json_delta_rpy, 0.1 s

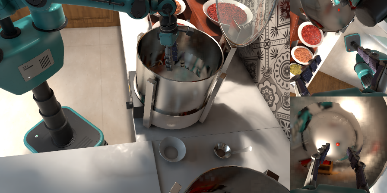R 680 311 330, 24 6 -97, 22 -98 0, 60. L 433 365 625, 0 0 -100, 0 -100 0, 116. Camera 982 -353 986, -34 52 -78, 80 60 5

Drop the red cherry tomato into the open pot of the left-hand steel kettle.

{"right": {"position": {"x": -4.5, "y": -3.2, "z": 19.5}}}
